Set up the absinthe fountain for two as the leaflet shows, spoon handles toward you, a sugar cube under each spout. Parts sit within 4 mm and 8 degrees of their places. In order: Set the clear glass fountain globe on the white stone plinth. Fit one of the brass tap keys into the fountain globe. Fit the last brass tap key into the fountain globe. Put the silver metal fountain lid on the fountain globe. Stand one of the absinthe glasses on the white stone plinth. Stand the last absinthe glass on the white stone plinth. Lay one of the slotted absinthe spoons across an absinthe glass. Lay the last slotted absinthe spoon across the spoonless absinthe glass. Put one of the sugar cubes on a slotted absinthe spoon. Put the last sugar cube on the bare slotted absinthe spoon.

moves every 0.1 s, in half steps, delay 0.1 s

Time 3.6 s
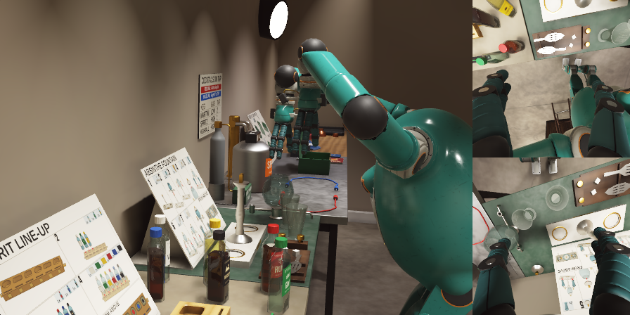C510 R540566692500600500461500408126t500425646i512574647m488574647e583520751 L547549613501600500539500592126t500575645i512426647m488426647e568524549

hold
B500502503
B499509512
B498517523
B497523532
B497528537
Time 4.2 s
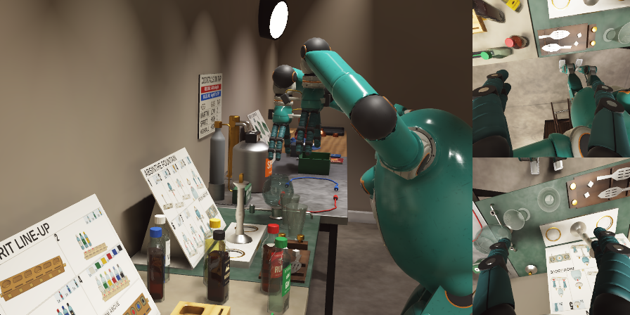C510 R536566679500600500467500406126t500425646i512574647m488574647e576520741 L549549601501600500533500594126t500575645i512426647m488426647e574524539

B496530540
B496528539
B497524534
B498519526
B499512516
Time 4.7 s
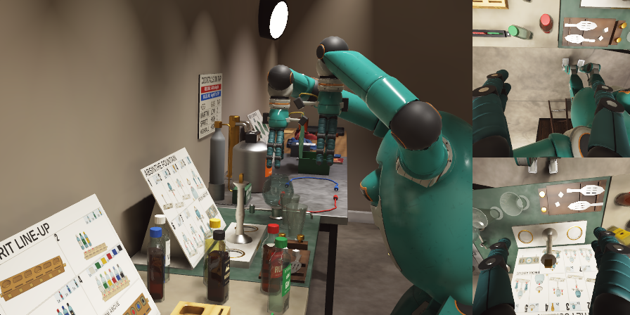C510 R531566650500600501480501402126t500425646i512574647m488574647e562520717 L555549573501600500520500598126t500575645i512426647m488426647e587525516

hold
hold
hold
hold
hold
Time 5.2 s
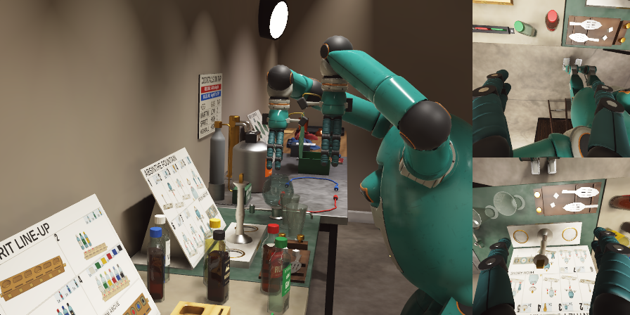C510 R531566648500600500481500402126t500425646i512574647m488574647e561520715 L555549572501600500519500598126t500575645i512426647m488426647e588524515

hold
hold
hold
E499496
E496477
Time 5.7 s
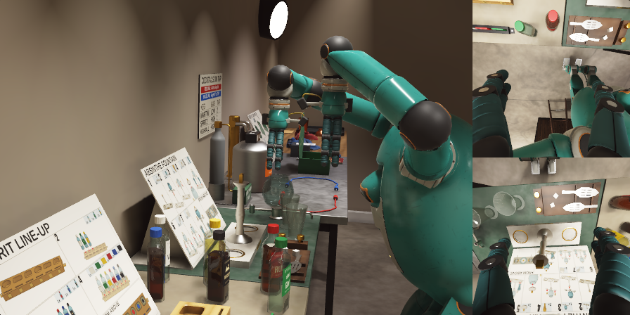C510 R531566648500600500481500402126t500425646i512574647m488574647e561520715 L555549572501600500519500598126t500575645i512426647m488426647e588524514

E490446
E485413
E481390
E479383
E481395
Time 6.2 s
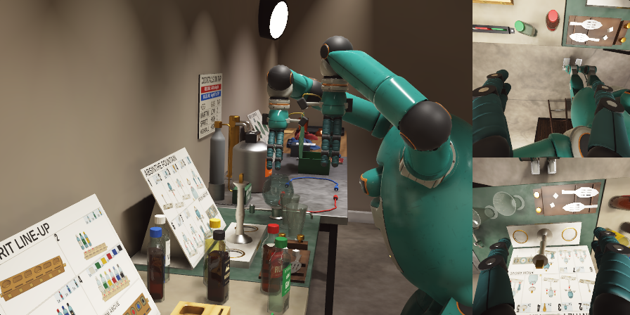C510 R531566648500600500481500402126t500425646i512574647m488574647e561520715 L555549572501600500519500598126t500575645i512426647m488426647e588524514

E486423
hold
hold
hold
hold
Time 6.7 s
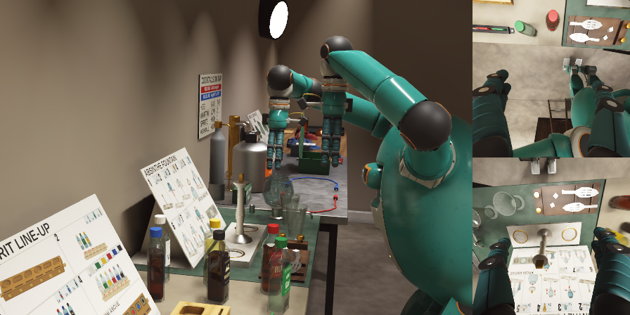C510 R531566648500600500481500402126t500425646i512574647m488574647e561520715 L555549572501600500519500598126t500575645i512426647m488426647e588524514

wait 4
L500500500500498500500
L498502502502494500500
L499502504504490499500
L497504507504486499500
L498504510506482499500e492508499
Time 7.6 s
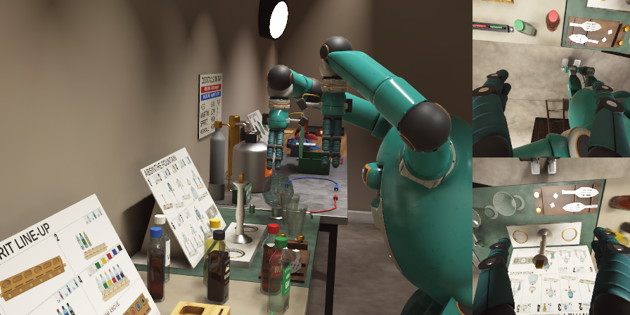C510 R531566648500600500481500402126t500425646i512574647m488574647e561520715 L555550573501600502514498599126t500575645i512426647m488426647e588525514

L498504512508478499500e486514500
L496504515508474497500e486514500
L495506517507470495500e484512502
L495504523510468496500e484512502
L496504525509466495500e480514503
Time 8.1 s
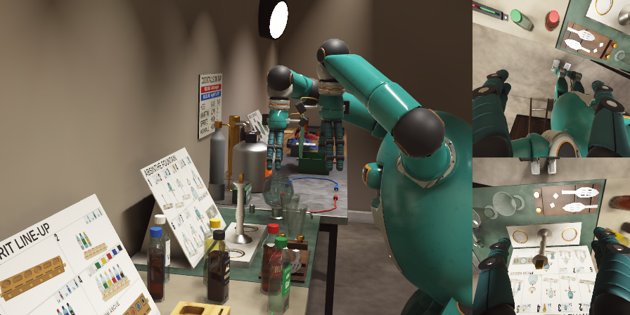C510 R531566648500600500481500402126t500425646i512574647m488574647e561520715 L554551577502600509489491599126t500575645i512426647m488426647e584529514

L494506529509464493500e475514506
L495504533509462493500e471514509
L498502537507460491500
L498502539506458489500
L499500543506458487500e468500517
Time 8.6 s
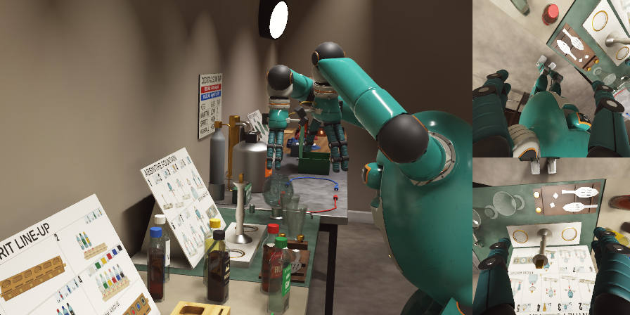C510 R531566648500600500481500402126t500425646i512574647m488574647e561520715 L553552587505598518449487585126t500575645i512426647m488426647e576531517

L501500544504458487500e469496519
L505498546502456488500e467492523
L507496547500456486500e466486528
L509496547498456486500e468478531
L511496547494456487500e472474529
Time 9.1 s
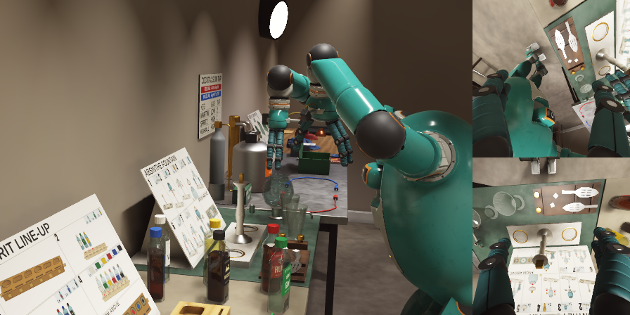C510 R531566648500600500481501402126t500425646i512574647m488574647e561520715 L554551599509597521421494561126t500575645i512426647m488426647e567529524

L513496545492456487500e470476531
L515494542492454489500e477470532
L516496540491454491500e481468531
L518494536489456494500e485462533
L517496534489456496500e490460530
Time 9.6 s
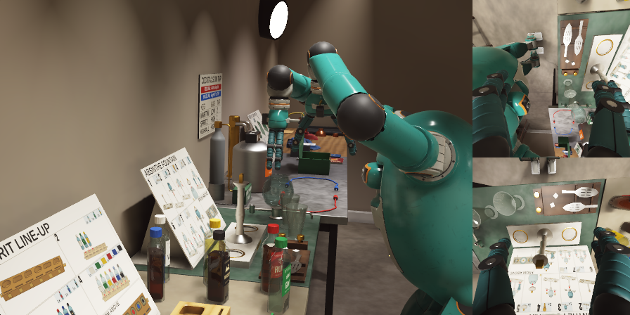C510 R531566648501600500481501402126t500425646i512574647m488574647e561520715 L558550612510598516402508517126t500575645i512426647m488426647e560520533

L517496530488456498500e495456531
L516500526488458498500e498458529
L513498520490460498500e502462526
L513496518490460502500e505462521
L512498514490462502500e506464523
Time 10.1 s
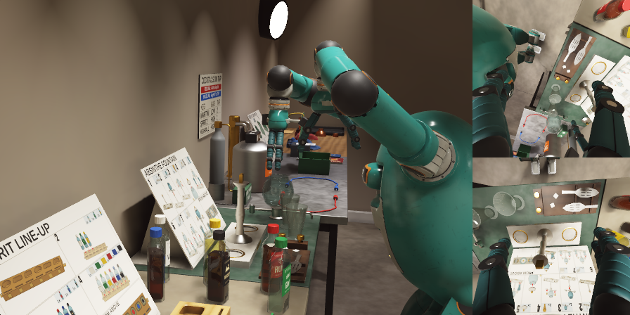C510 R531566648500600500481500402126t500425646i512574647m488574647e561520715 L562549618507599508403508476126t500575645i512426647m488426647e560508541

L510500513490466504500e507468519
L508500511492470503500e509470519
L507500507494474503500e510474515
L505498505494478503500e510476511
L505500503494482503500
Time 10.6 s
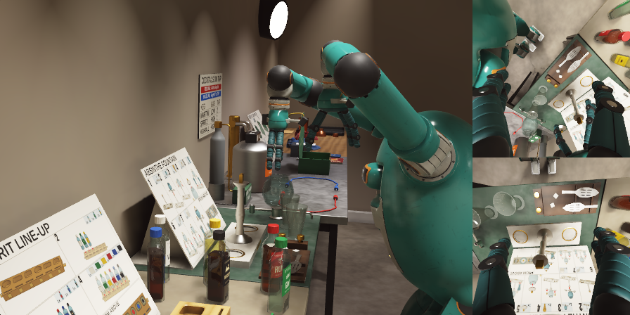C510 R531566648500600500481500402126t500425646i512574647m488574647e561520715 L564549620503600502413503452126t500575645i512426647m488426647e562500546

L503500504496486503500
L502500502498490502500
Le508492499
hold
L500498500
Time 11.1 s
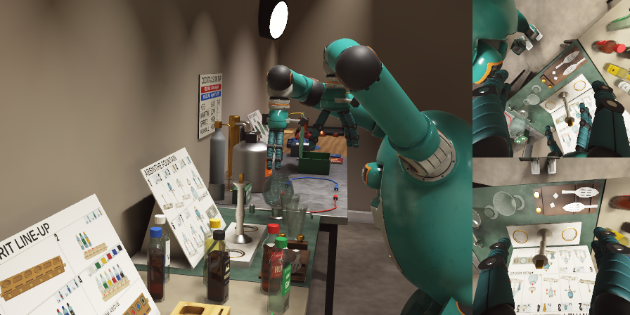C510 R531566648500600500481500402126t500425646i512574647m488574647e561520715 L565549621501600500418501443126t500575645i512426647m488426647e563498547

hold
hold
R502504512500504502500 Lt500493500i500507500m500507500
R506508527501510506500 Lt500488500i500512500m500512500
R512516551504518510500 Lt500488500i500512500m500512500
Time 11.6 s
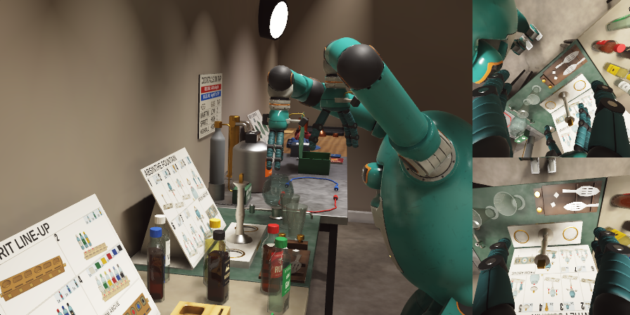C510 R532567652497600501475500403126t500425646i512574647m488574647e562520719 L565549621501600500417501444115t500567646i512435647m488435647e563498547

R515522573504526514500 Lt500490500i500511500m500511500
R519530594507532519500 Lt500493500i500511500m500511500
R523536606509538521500e540498589 Lt500495500i500511500m500511500
R523536612511540521500e545496582 Lt500495500i500511500m500511500
R522536612513540518500e548496575 Lt500494500i500511500m500511500
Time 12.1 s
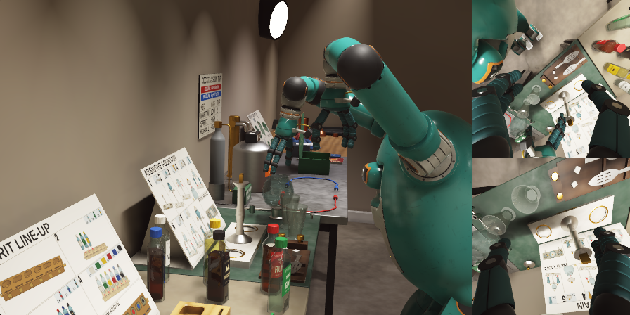C510 R536575677482598511448500415126t500425646i512574647m488574647e571520741 L565549621501600500417501444091t500557646i512449647m488449647e563498547

R522536612515542516500e545504566 Lt500493500i500511500m500511500
R523536612517542516500e544508560 L500502500t500492500i500511500m500511500
R524538614519540515500e543510552 L499514504t500491500i500512500m500512500
R519534610521540515500 L498528510t500491500i500512500m500512500
R521538610520540513500 L497556521t500491500i500512500m500512500
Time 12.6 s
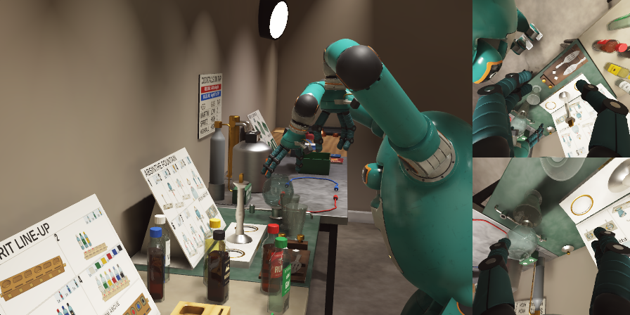C510 R542585709476591535419500442126t500425646i512574647m488574647e583522758 L565552622501600500418501443063t500546646i512465647m488465647e562499548

R519536606520538511500 L494578529t500492500i500505500m500505500
R516530591517532507500 L493598535t500489500i500506500m500506500
R513524569515526506500 L494610539t500488500e453522552
R509516545511518504500 L494614541t500491500i500501500m500501500e453524560
R504508524506510501500 L494612539t500493498i500507498m500507498e453530560
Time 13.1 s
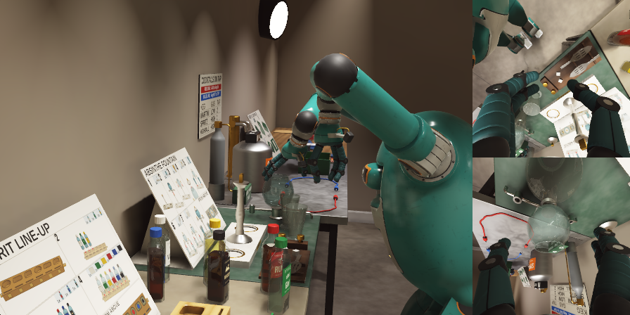C510 R546592731481582553406500466126t500425646i512574647m488574647e590527765 L563580632501600499418500443040t500531646i512474647m488474647e550504561

R502504512 L495600535t500496500i500501500m500501500
L496580529t500493498i500505499m500505499
L497556521t500488497i500508498m500508498
L498530512t500499500i500498500m500498500
L499512504t500503501
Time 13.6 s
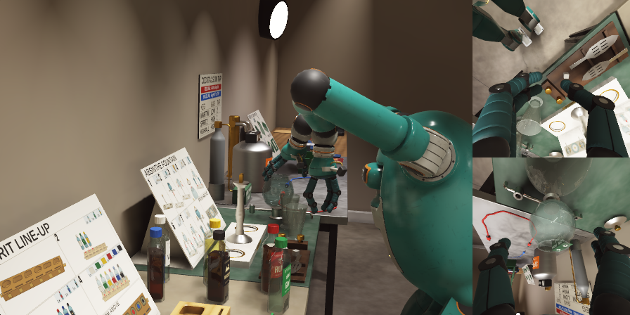C510 R546593733482582555405501468126t500425646i512574647m488574647e590527766 L562599639501600499417500444025t500522644i512479645m488479645e541512573

hold
Li500497501m500497501
L500500500
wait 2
R497510505
R494522513500500502500
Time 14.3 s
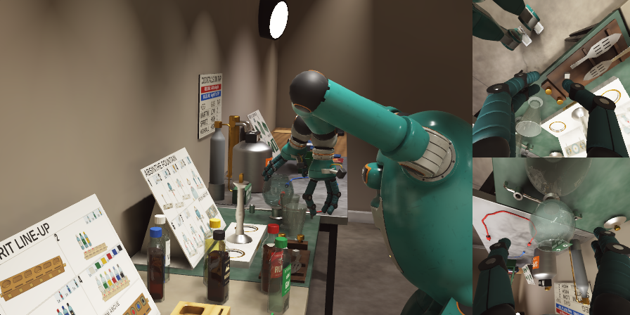C510 R546594733482582555405501468126t500425646i512574647m488574647e590527766 L562599639501600499417500444035t500526645i512474647m488474647e541513573

R491536522
R489546530
R489552534
R489552534
R491546532e505514505
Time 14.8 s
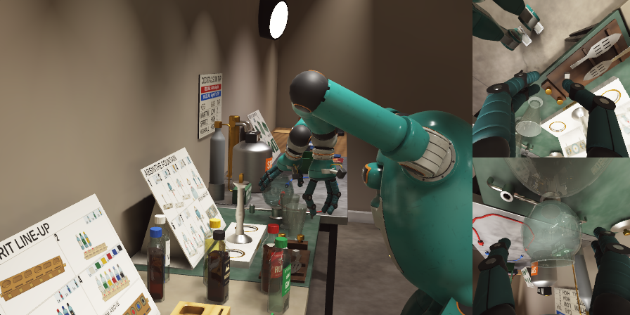C510 R543607742482582555405500468126t500425646i512574647m488574647e592534769 L562599639501600499417500444035t500526645i512474647m488474647e541513573

R492536526
R493524517
R498518512
hold
hold
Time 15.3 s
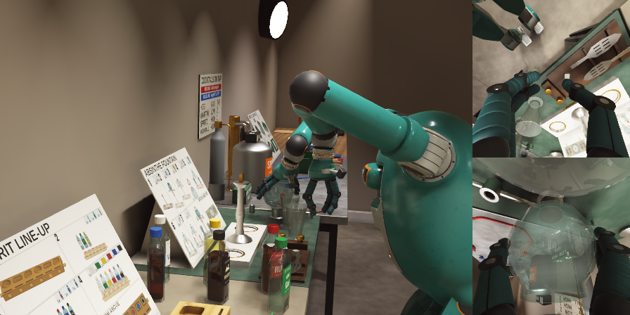C510 R542613746482582555405500468126t500425646i512574647m488574647e593536770 L562599639501600499417500444035t500526645i512474647m488474647e541513573

hold
Rt500508500i500492500m500492500
Rt500512500i500488500m500488500
Rt500511500i500489500m500489500
Rt500509499i500490499m500490499
Rt500507500i500489500m500489500
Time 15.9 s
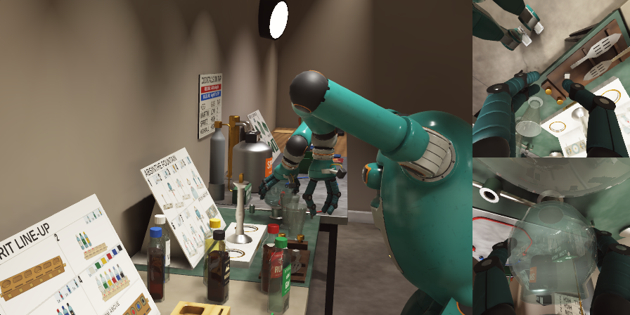C510 R541613746482582555405500468106t500436645i512560646m488560646e593536770 L562599639501600499417500444035t500526645i512474647m488474647e541513573

Rt500501502i500497501m500496501
R500500500t500515504i500489503m500488503
Rt500529504i500480503m500479503
Rt500533502i500476502m500475502
Rt500534499i500473500m500472500
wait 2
Rt500533500
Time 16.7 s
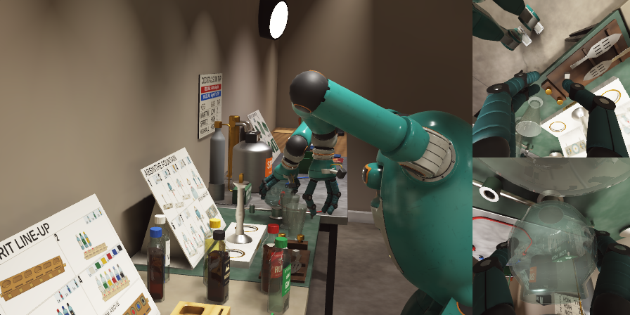C510 R542612746482582555405500468104t500439646i512559647m488560647e593536770 L562599639501600499417500444035t500526645i512474647m488474647e541513573

R500494500
R500482500
R497464496500498500500
R496450490500494500500
R492436475500486500500
R483426458500474500500
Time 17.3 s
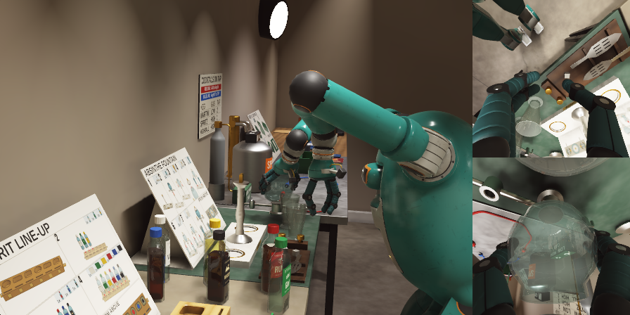C510 R541603743479582553407500463104t500438646i512559647m488560647e595531770 L562599639501600499417500444035t500526645i512474647m488474647e541513573

R477420445500464500500
R477418441500462500500
R476414439500460502500e498458484
R476414439500458500500e501458484
R474414439500458500500e500464484
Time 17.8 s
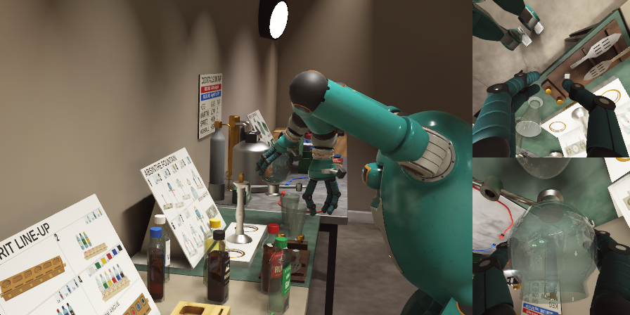C510 R534580727461582542427500431104t500438646i512559647m488560647e595521766 L562599639501600499417500444035t500526645i512474647m488474647e541513573

R474416439500460500500e498468484
R474418439500460500500e498468484
R474422437500458500500e495470481
R471428432500458500500e488472476
R468438426498458500500
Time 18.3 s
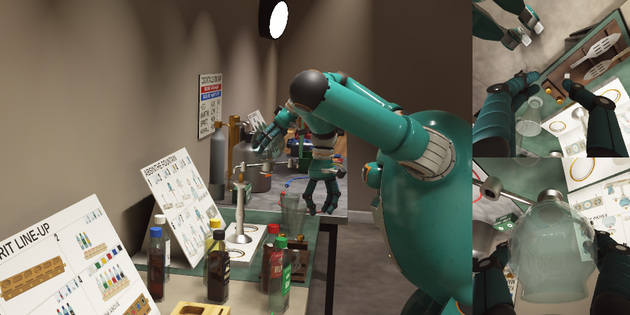C510 R527561711449582526456501410104t500438646i512559647m488560647e593513761 L562600639501600499417500444035t500526645i512474647m488474647e541513573

R465446420498456502500
R465462416500456502500
R462474413500458500500
R460484409500458500500e457502460
R459492405500458500500e456502454
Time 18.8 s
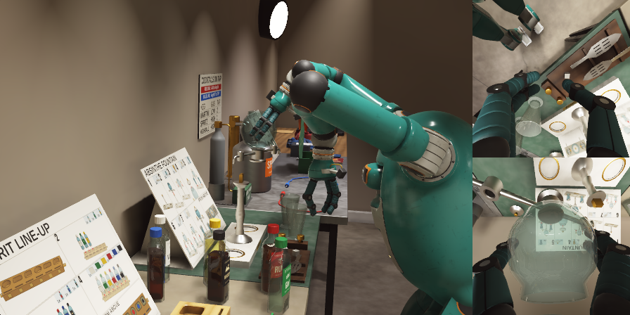C510 R517550688443582503496501400104t500438646i512559647m488560647e583512751 L562599639501600499417500444035t500526645i512474647m488474647e541513573

R459496405498458500500e456508454
R462502415498462502500e459514456
R469506430498470502500e466512461
R479514455500480500500e478512475
R491510481
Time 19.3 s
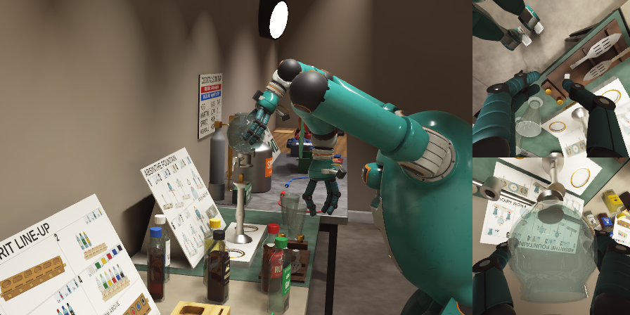C510 R507552664446582483530500405104t500438646i512559647m488560647e572515739 L562600639501600499417500444035t500526645i512474647m488474647e541513573

R502508498
hold
R502498502
hold
hold
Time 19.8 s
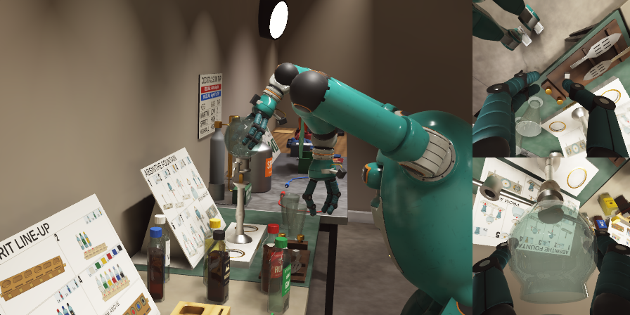C510 R506554663446582482532500405104t500438646i512559647m488560647e572515739 L562599639501600499417500444035t500526645i512474647m488474647e541513573

hold
R500498500
R500504500500498500500
R500508500498496500500
R500508500
R500506500
R502506500
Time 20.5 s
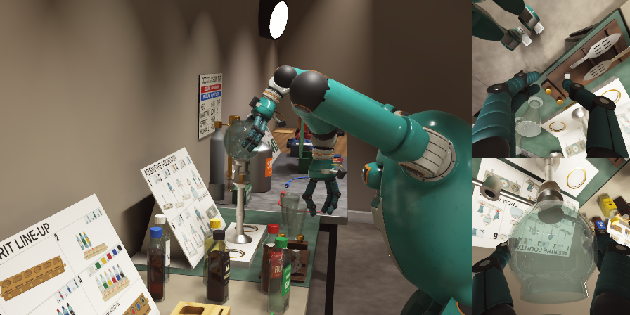C510 R506556663446582481533500406104t500438646i512559647m488560647e572517740 L562600639501600499417500444035t500526645i512474647m488474647e541513573

R502508500
R502508502
R502508502
R500506500
R500506500
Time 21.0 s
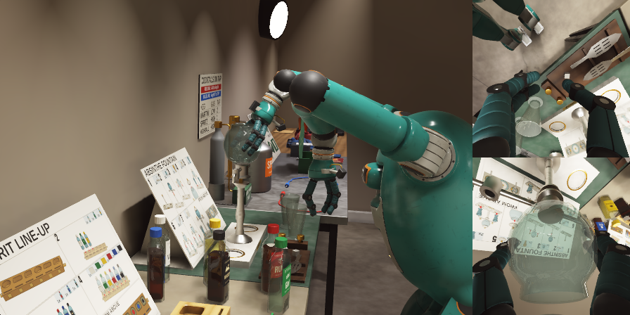C510 R506559663446582481533500406104t500438646i512559647m488560647e571518741 L562599639501600499417500444035t500526645i512474647m488474647e541513573

R502506500
R502508500
R502508500
R502508500
R502506500
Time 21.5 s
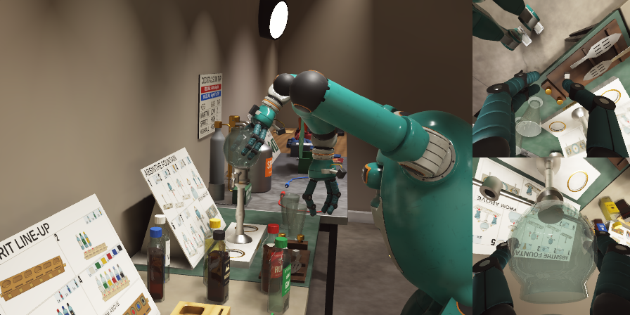C510 R506562663446582481533500406104t500438646i512559647m488560647e571520741 L562599639501600499417500444035t500526645i512474647m488474647e541513573

R502504500
R502504502
hold
hold
R500496500500500500500
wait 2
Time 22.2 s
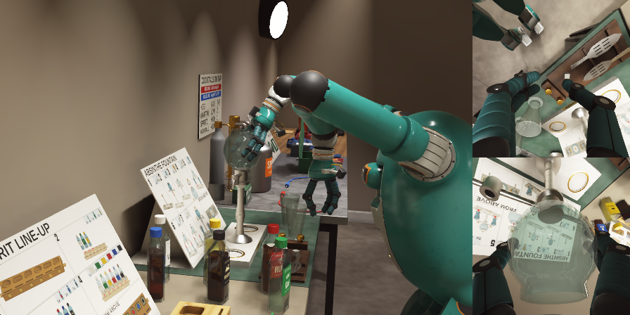C510 R506563663446582481533500406104t500438646i512559647m488560647e571520741 L562600639501600499417500444035t500526645i512474647m488474647e541513573

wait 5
R500500500t500524501i500480501m500479501
Rt500508501i500493501m500493501
Rt500499500i500501500m500501500
Rt500498500i500502500m500502500
Rt500497500i500503500m500503500
Rt500497500i500504500m500504500
Rt500491500i500509500m500511500
Rt500493501i500511500
Rt500493500i500508500
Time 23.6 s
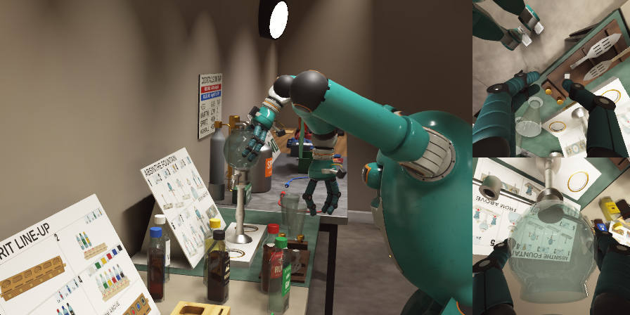C510 R506563663446582480533500406122t500430646i512568647m488570647e571520741 L562600639501600499417500444035t500526645i512474647m488474647e541513573

hold
hold
hold
R509492503
R517482505
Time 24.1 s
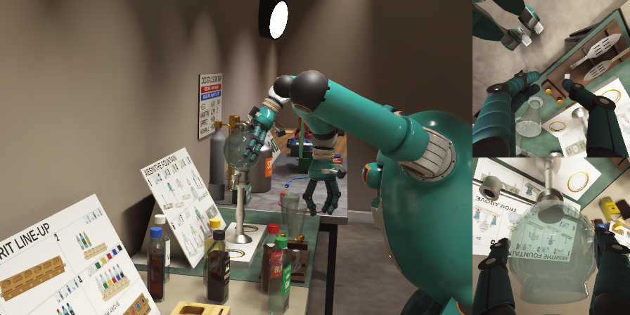C510 R507561663446582480533500406126t500425646i512574647m488574647e571520742 L562600639501600499417500444035t500526645i512474647m488474647e541513573

R526466510
R534452513
R538442512
R539448514501498496500t500504500i500496500m500496500
R542470522504490489500t500512500i500488500m500488500
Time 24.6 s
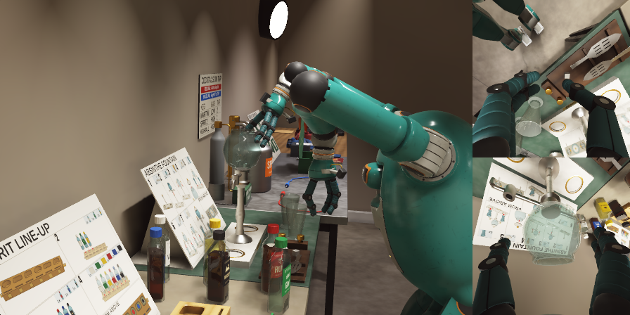C510 R517549667448583480535500406126t500427646i512572647m488571647e577514746 L562599639501600499417500444035t500526645i512474647m488474647e541513573

R547500531507478483500
R551536539512466476500t500510499i500490499m500489499
R547562543516460471500t500507499i500490499m500490499e513524532
R545574542520456471500t500506500i500489500m500489500
R547576539522456470500t500506500i500488500m500488500 L498500500
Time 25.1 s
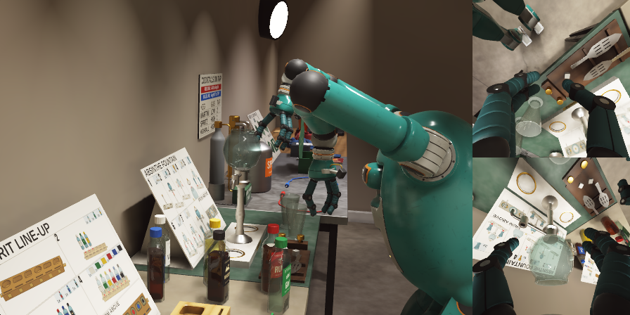C510 R531562678476595480565500424095t500442646i512554647m488553646e581519754 L562600639501600499417500444035t500526645i512474647m488474647e541513573

R549576539524456472500t500506500i500488500m500487500 L493506509
R547574541527456476500t500507500i500488500m500488500 L485516523
R542566536525462480500t500508500i500488500m500488500 L474528540502500500500
R535554529522468484500t500509500i500488500m500488500 L464538556
R523536519517478491500t500509500i500488500m500488500e495502497 L463542558
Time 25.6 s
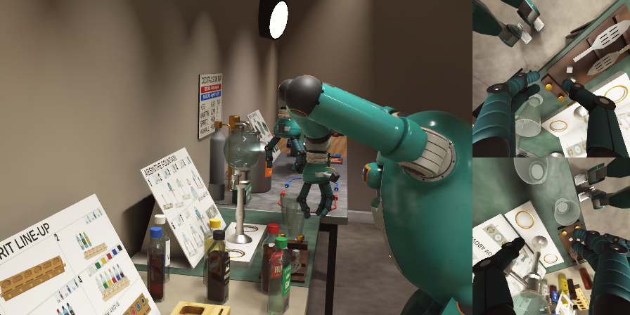C510 R542579688499600496587499450070t500451646i512538647m488538647e579526755 L557605647501600500417501444035t500526645i512474647m488474647e538518581

R514522512509488495500t500509500i500488500m500488500 L466538554
R507508505504494497500t500509500i500495500m500495500 L474526540
R502502500t500511500i500495500m500495500 L486516525
Rt500512500i500496500m500497500 L493508509
Rt500508500i500499500m500499500
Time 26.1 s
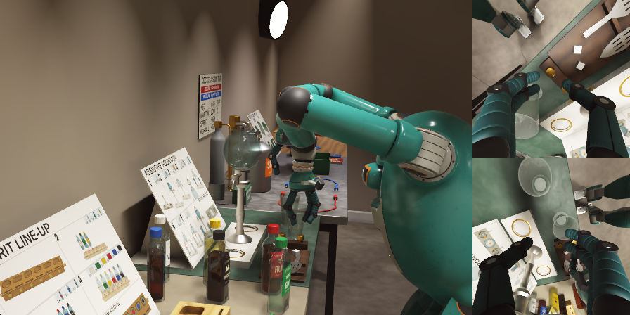C510 R544582689501600500590499456042t500467646i512527647m488526647e579526755 L550612656501600500417501444035t500526645i512474647m488474647e536523590

Rt500507499i500492499m500493499
Rt500503500i500499500m500499500
Rt500506499i500495499m500495499
Rt500514496i500491497m500491497
Rt500501500i500502500m500502500
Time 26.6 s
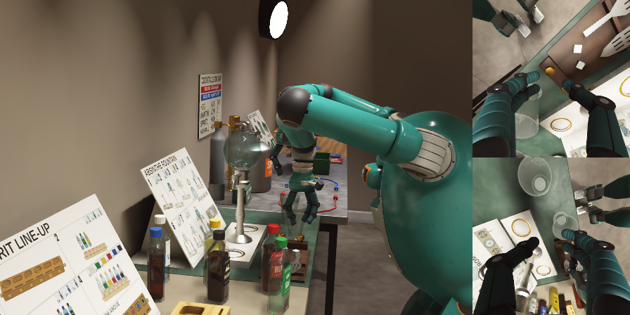C510 R544582689501600500590499456024t500479644i512520645m488519645e579526755 L550612656501600500417501444035t500526645i512474647m488474647e536523589

Rm500504501
hold
Ri500503501
hold
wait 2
L500510500
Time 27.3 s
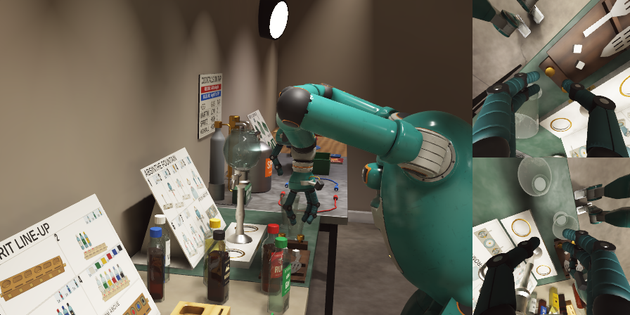C510 R544582689501600500590499456035t500474645i512526647m488525646e579526755 L550612656501600500417501444035t500526645i512474647m488474647e536523589

L502522500500498500500
L502536500
L502546498498500500500
L502542500
L500530500e498512510
